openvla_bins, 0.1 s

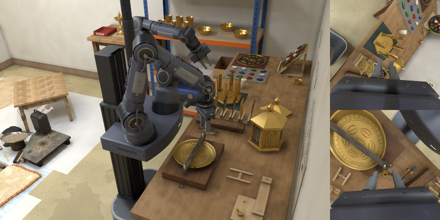R 187 81 1409, 6 84 54, -32 -50 81, 40. L 237 -247 1672, 56 62 55, 80 -58 -15, 19. Base. Camera 971, -6 -84 -54

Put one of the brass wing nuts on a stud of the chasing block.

125 131 128 128 128 128 71 128 128 128 128 128 128 45 128 128 128
